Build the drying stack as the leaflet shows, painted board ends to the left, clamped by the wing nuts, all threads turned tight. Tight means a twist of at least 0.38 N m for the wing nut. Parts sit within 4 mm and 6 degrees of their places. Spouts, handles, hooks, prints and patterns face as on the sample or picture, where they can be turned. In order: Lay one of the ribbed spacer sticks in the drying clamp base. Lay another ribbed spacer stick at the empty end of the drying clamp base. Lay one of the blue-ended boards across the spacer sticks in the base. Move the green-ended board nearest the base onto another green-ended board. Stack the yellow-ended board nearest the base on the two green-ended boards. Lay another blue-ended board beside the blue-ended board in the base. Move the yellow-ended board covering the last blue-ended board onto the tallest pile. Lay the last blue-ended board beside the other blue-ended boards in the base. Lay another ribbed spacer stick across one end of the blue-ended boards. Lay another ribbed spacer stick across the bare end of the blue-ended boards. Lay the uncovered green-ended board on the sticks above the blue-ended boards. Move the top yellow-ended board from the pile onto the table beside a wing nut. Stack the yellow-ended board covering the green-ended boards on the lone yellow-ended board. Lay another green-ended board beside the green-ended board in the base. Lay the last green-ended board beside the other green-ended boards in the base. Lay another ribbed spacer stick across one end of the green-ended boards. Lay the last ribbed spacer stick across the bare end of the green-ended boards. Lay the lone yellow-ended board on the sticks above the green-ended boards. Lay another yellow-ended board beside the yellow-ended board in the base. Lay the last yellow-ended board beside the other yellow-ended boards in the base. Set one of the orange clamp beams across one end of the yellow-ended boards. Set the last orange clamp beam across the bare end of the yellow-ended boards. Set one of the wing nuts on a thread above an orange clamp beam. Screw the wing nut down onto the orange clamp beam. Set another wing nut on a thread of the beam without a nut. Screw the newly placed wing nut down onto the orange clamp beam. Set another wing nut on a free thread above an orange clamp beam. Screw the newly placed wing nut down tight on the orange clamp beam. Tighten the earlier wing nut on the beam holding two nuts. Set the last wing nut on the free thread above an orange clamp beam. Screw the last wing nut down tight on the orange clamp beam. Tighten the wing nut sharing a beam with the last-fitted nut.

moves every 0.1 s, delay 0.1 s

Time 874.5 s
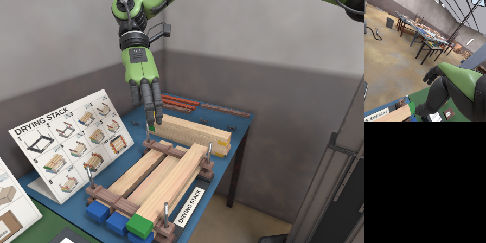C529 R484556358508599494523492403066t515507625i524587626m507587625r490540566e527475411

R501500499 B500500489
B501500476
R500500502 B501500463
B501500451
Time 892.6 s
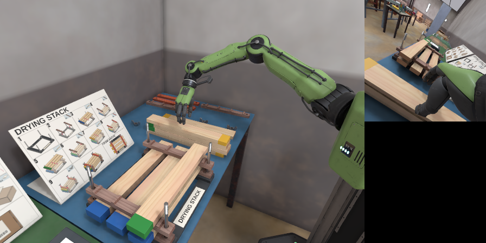C529 R507620467501600493455495411064t515507624i524586626m506586625r490541566e579545479

R501515499502500500500
R500513499502500500500
R500511499502501500500
R500510499
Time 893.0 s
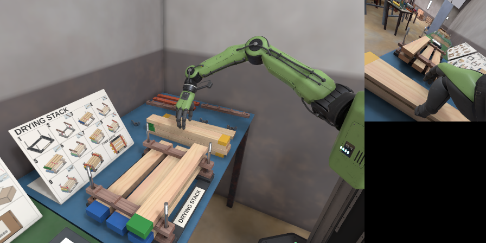C529 R507626467502600496454497411069t515505624i524589626m506589625r490541566e577546479

R500510500501501501500
R500509500501500501500
R500509500502500501500
R500508499
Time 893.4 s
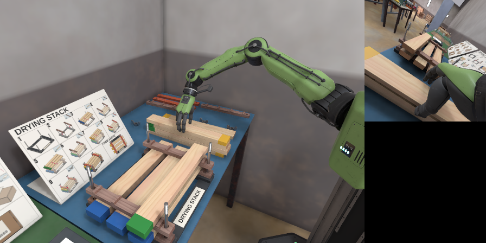C529 R507630467500600498454499411069t515505624i524589626m506589625r490541566e577547479

hold
R500501500
hold
hold
hold
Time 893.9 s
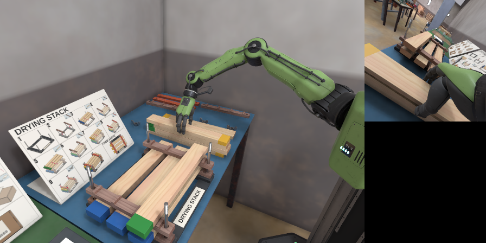C529 R507632467500600500453500412069t515505624i524589626m506589625r490541566e577548479

Rt500505500i500495500m500495500
hold
Rm500495500
Rt500504500i500495500m500495500
Rt500504500i500495500m500495500
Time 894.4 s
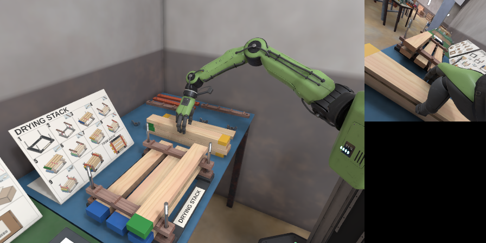C529 R507632467500600500453500412059t515510624i524584626m506584625r490541566e577548479

Rt500504500i500495500m500495500
Rt500501500i499500500m501500500
Rt501511499i499495499m500496499r500500498
Rt502522497i499490499m500491498r500500497
Rt502528495i499486498m500487497
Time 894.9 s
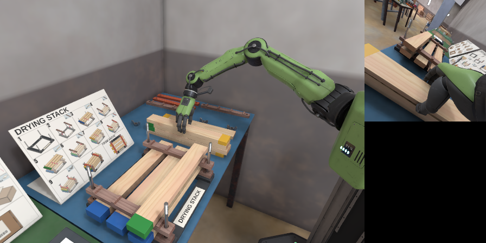C529 R507632467500600500453500412055t515511624i524581625m506581625r490541566e577548479

Rr500500497
Rt502528494i499484498m499485497r500500497
Rr500500497
Rr500500497
hold
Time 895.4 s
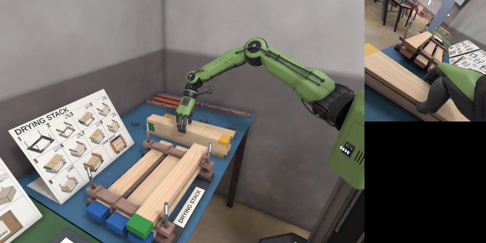C529 R507632467500600500453500412052t515513624i524580625m506580625r490541561e577548479

R500495500t502529494i499485498r500501497
R500487500498500499500
R500479500496500499500
R500475501496499500500r500501498
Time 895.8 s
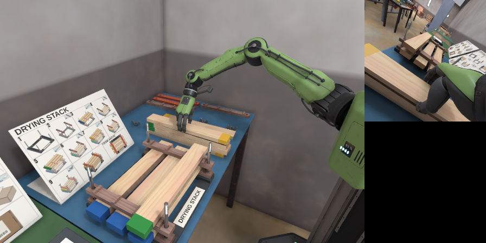C529 R507630467501600498453499411052t515513624i524580625m506580625r490541558e577547479

R502478504497498500500
R504487508498497499500
R507496517498496500500
R511502529499495502500
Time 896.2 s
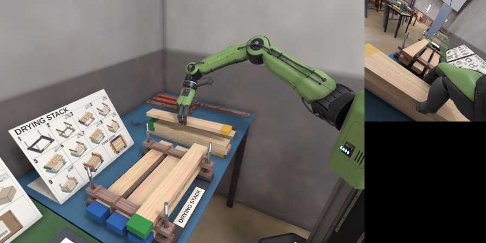C529 R508622468501600493455495411052t515513624i524580625m506580625r490542556e579546480

R513505540499495504500
R515506545500497503500
R516508545501500501500
R518510543502502499500
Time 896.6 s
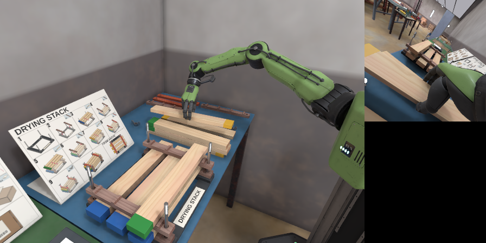C529 R514623484498600491462491408052t515513624i524580625m506580625r490542556e581553484

R518510537503503498500
R516510528503503497500
R511507516502502497500
hold
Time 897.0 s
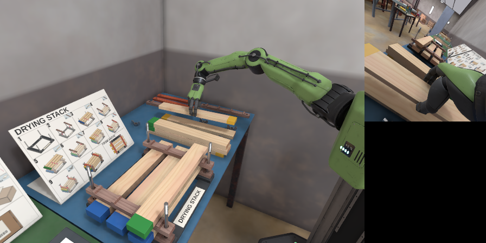C529 R521628500500600494458495409052t515513624i524580625m506580625r490542556e583559487

hold
hold
R500499500
R500500500
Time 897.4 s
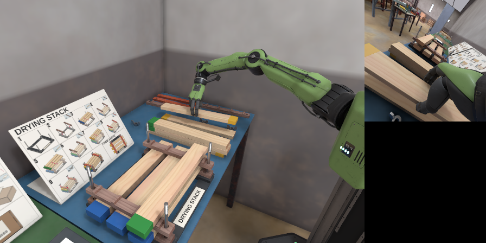C529 R523629502501600495458496409052t515513624i524580625m506580625r490542556e583560487

R500504500t501529494m500486496r499501500e500505500
R500510500e500512500
R500514500e500516500
R500512500e500513500
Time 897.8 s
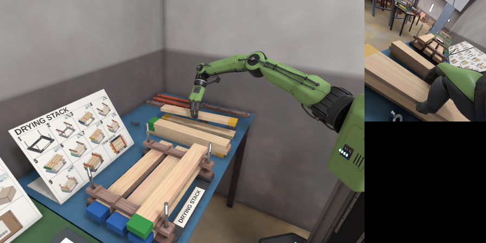C529 R523632502501600495458496409052t514513624i524580625m506580625r489543556e583563487

R500505499e500507500
R500500499
hold
hold
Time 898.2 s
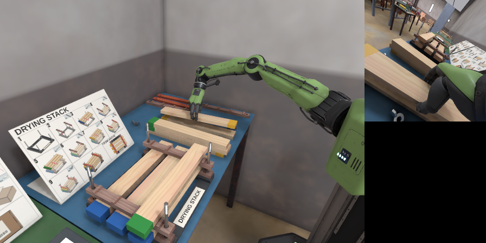C529 R523635502501600495458496409052t514513624i524580625m506580625r489543556e583566487

hold
R501505499500501502500
R501511499500501503500e506504504
R501513500500501502500
R500512500501501500500
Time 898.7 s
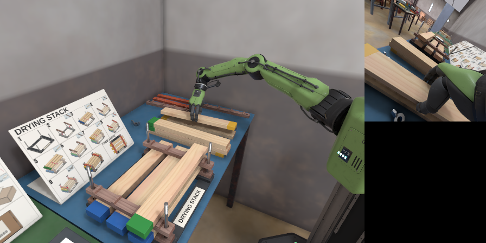C529 R523637502499600495457495410052t514513624i524580625m506580625r489543556e584566488

R500511499502501500500
R500510499503500500500
R500506500
hold
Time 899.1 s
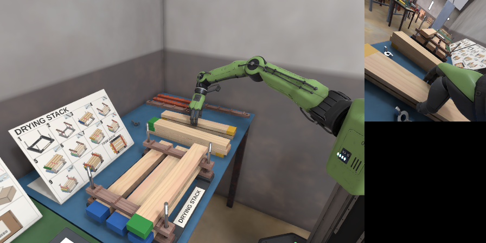C529 R523643502499600497456497410052t514513624i524580625m506580625r489543556e584568488

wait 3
Rt501515498i499493499m500493498
Rt500499500i500499500m500499500
Rt500498500i500501500m500501500
Rt500498500i500503500m500503500
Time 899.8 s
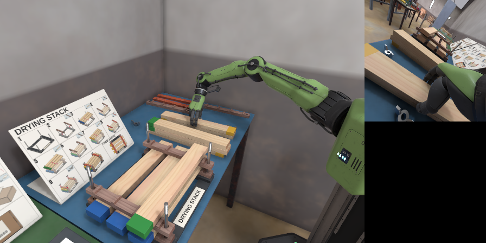C529 R523643502499600498456498410054t514512624i524580625m506580625r489543556e584568488

Rt500498500i500504500m500504500
Rt500494500i500507500m500507500r500499502
Ri500505500m500505500r500499505
Rt501497500
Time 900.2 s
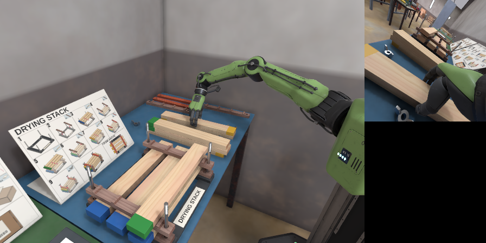C529 R523643502499600498456498410062t514508624i524585626m507585626r489543556e584568488

Rt501500500r501499505
Rr501499505
Rt500501500
Rr500499503
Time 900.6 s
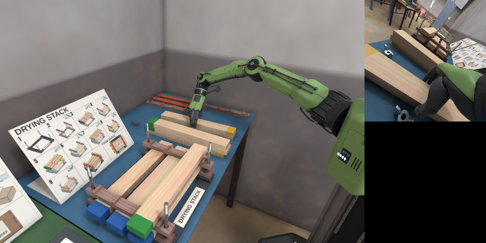C529 R523643502499600498456498410068t515505624i524588625m507588625r490541563e584568488

hold
hold
hold
R500496500e500496500
R500490500e500490500
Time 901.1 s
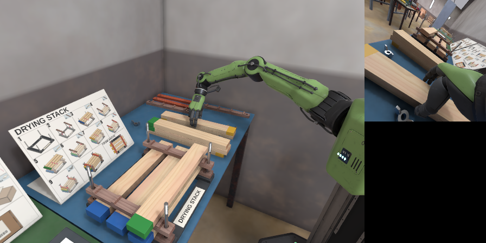C529 R523643502499600498456498410067t515506624i524588625m507588625r490540566e584568488

R501485499e500484500
R501481499e500480500
R501477499e499478500
R500473500e499477499
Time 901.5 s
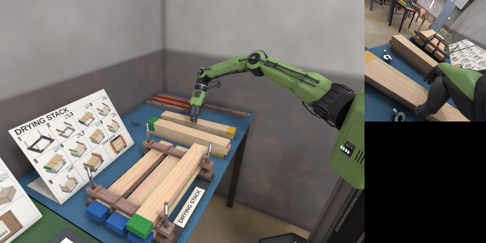C529 R523636502499600498456498410067t515506624i524588625m507588625r490540566e584562488

R500472500e499476499
R500474499e499477499
R501475499e499477499
R501477499e499478500
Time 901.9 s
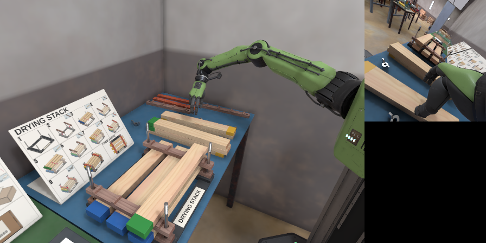C529 R523624502499600498456497410067t515506624i524588625m507588625r490540566e584551488

R501477499e500478500
R501478499e500478500
R501477500e500478500
R501478500e500478500
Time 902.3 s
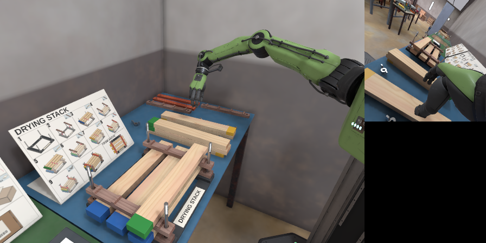C529 R523614502499600498456497410067t515506624i524588625m507588625r490540566e584541488

R501476499e499477500
R501476499e499478500
R500476499e499477499
R500476499e499478500
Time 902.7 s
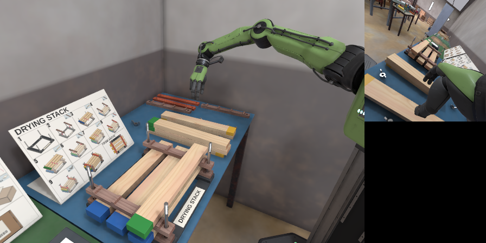C529 R523604502499600497456497410067t515506624i524588625m507588625r490540566e584531488

R501477499e499478500
R501477499e500478500
R501478499e500478500
R501478499e500478500
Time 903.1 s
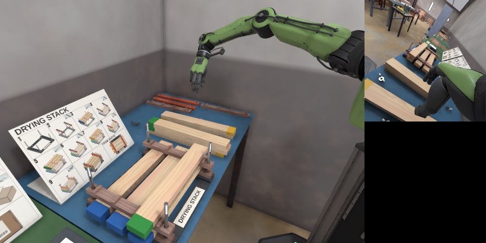C529 R523595502499600498456497410067t515506624i524588625m507588625r490540566e584521488

R501479500e500478500
R501483500e500479500
R501488499e500485500
R500493499
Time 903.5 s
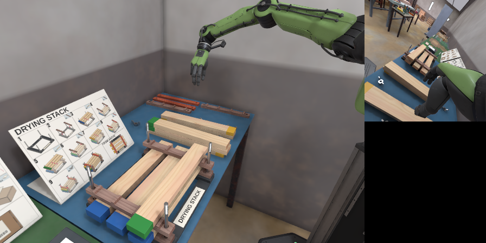C529 R523586502499600498456498410067t515506624i524588625m507588625r490540566e584512488

hold
hold
hold
hold
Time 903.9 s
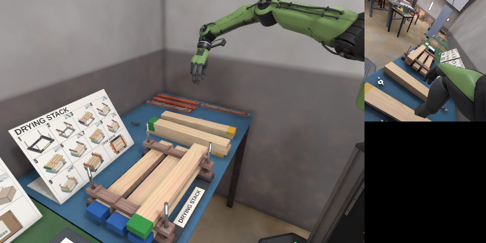C529 R523585502499600498456498410067t515506624i524588625m507588625r490540566e584510488

hold
B500500504
B500500511
B500500520
B500500528
B500500536
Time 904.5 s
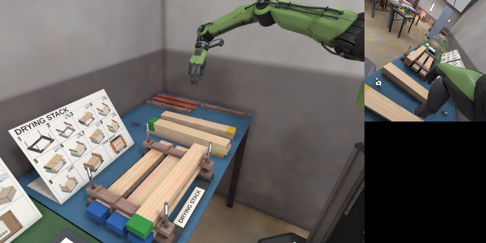C529 R519585498499600498459498409067t515506624i524588625m507588625r490540566e581510486

R499500498 B500500543
B500500550
B500500556
R500499499 B500500562
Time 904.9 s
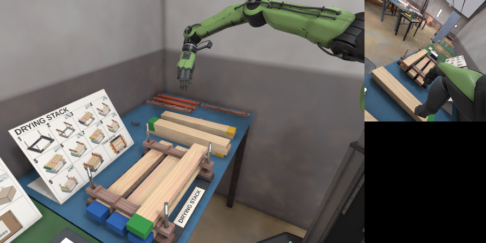C529 R507585483499600498469498405067t515506624i524588625m507588625r490540566e568510476

B500500568
R500499499 B500500573
B501500576
B501500579
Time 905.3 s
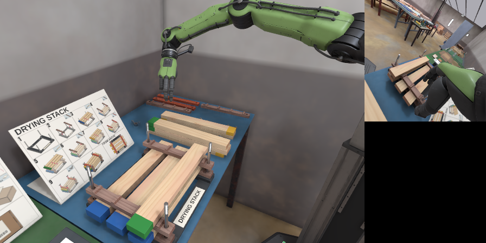C529 R488585448500600498490498400067t515506624i524588625m507588625r490540566e550510457

B500500582
B500500584
R501499499 B500500584
B501500583
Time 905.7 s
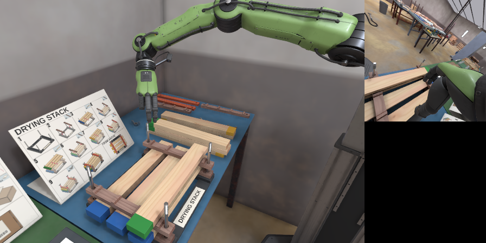C529 R475585406500600498515498401067t515506624i524588625m507588625r490540566e534510430

B500500582
B500500580
B500500578
B501500574
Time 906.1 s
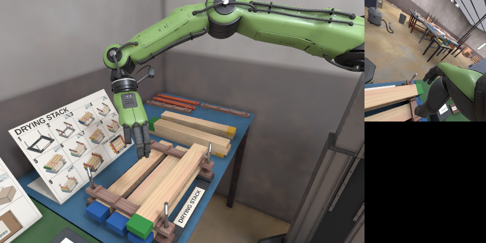C529 R473585367501600498536498407067t515506624i524588625m507588625r490540566e525510399

B501500570
B500500564
R500500501 B500500558
R500500502500500500500 B500500552
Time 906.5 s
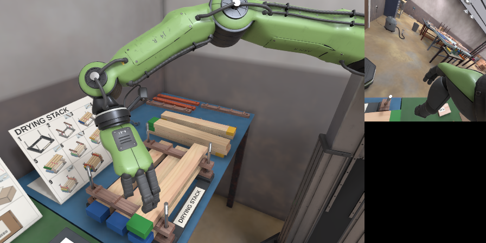C529 R481585324501600498557498418067t515506624i524588625m507588625r490540566e523510371

B500500545
B500500538
B500500530
R500499501 B500500522
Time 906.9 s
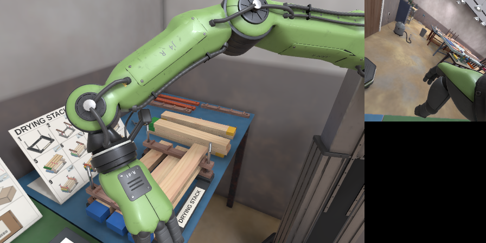C529 R490585301501600498568498427067t515506624i524588625m507588625r490540566e525510353

B500500513
R499500502 B502500505
B509500501
B522500499
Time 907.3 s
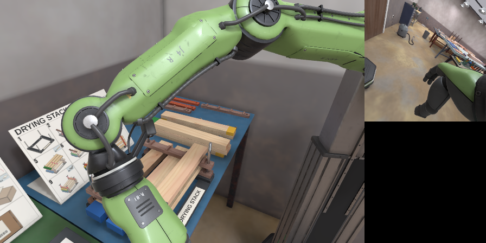C529 R494585294501600499571498430067t515506624i524588625m507588625r490540566e526510347

B537500500
B549500501
B556500502
B557500502
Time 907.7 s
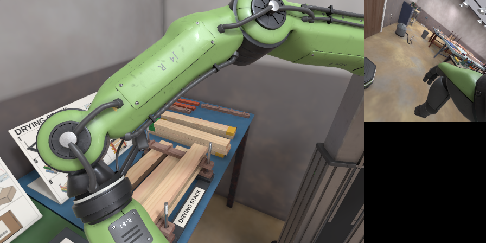C529 R492585281501600498571498430067t515506624i524588625m507588625r490540566e524510334

B551500501
B541500500
B528500500
B513500500
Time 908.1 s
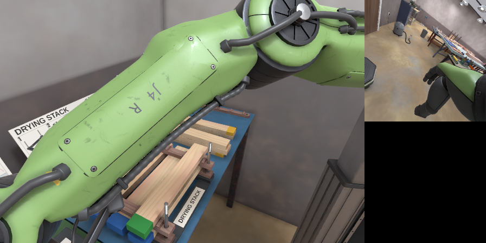C529 R489586259501600499571498430067t515506624i524588625m507588625r490540566e522510312

R501498503 B502500496
B499500488
B499500477
R499500500 B500500468
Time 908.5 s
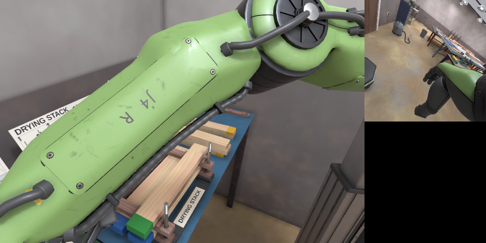C529 R488585256501600498571498429067t515506624i524588625m507588625r490540566e521510310

B500500460
R499500501 B500500453
B500500446
R500499502500501500500 B500500439
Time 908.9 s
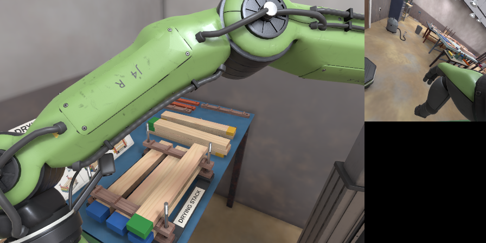C529 R481585272501600498564498423067t515506624i524588625m507588625r490540566e519510324

R500500501 B500500434
B500500429
B500500425
R501499501 B500500421
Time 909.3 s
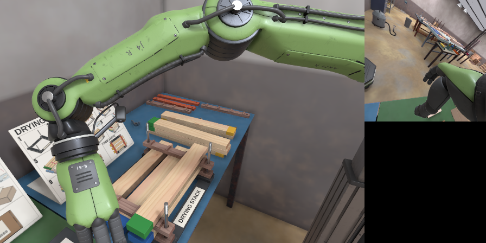C529 R470585309501600498545498411067t515506624i524588625m507588625r490540566e518510350

R501499501 B500500419
B500500417
B500500417
B500500418
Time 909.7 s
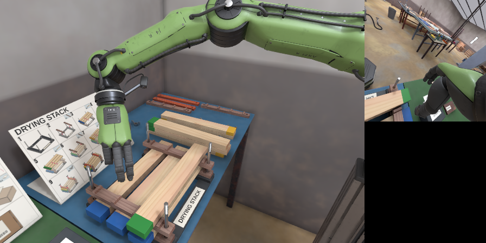C529 R469585353501600498522498403067t515506624i524588625m507588625r490540566e525510381

B500500420
B500500422
B500500426
B500500431
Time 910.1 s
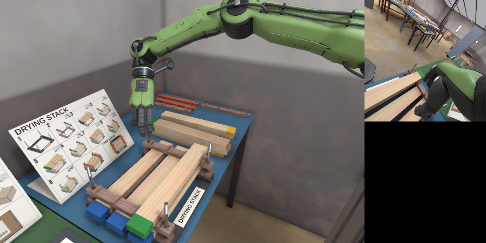C529 R476585391500600498501498400067t515506624i524588625m507588625r490540566e539510409

B500500436
B499500442
B499500450
R500500498 B500500458
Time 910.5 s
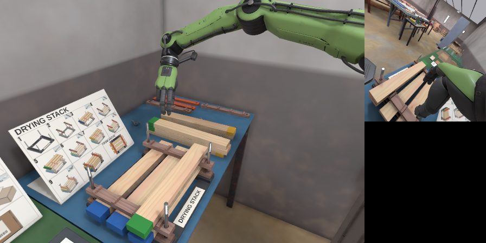C529 R492585428500600498479498402067t515506624i524588625m507588625r490540566e555510429

B500500465
B500500473
B500500483
R500499498 B500500492
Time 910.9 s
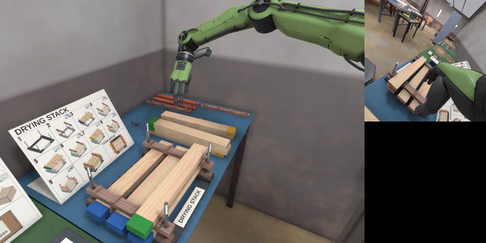C529 R503585444499600498468498405067t515506624i524588625m507588625r490540566e565510439

hold
hold
hold
R500500500
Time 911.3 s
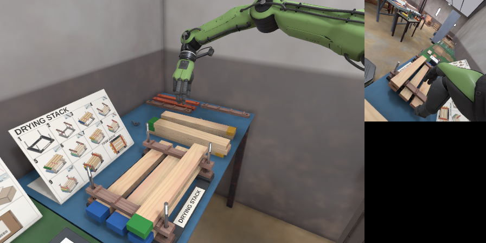C529 R504585446499600498467498406067t515506624i524588625m507588625r490540566e567510440

hold
hold
R499504503500504502500t500499500i500501500m500501500
R498509507499508503500
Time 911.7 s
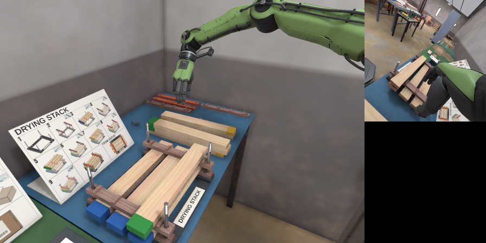C529 R504585446499600498467498406067t515506624i524588625m507588625r490540566e567510440

R497515511499513505500
R496519514499516506500
R496520515499517506500
R496520514499518506500
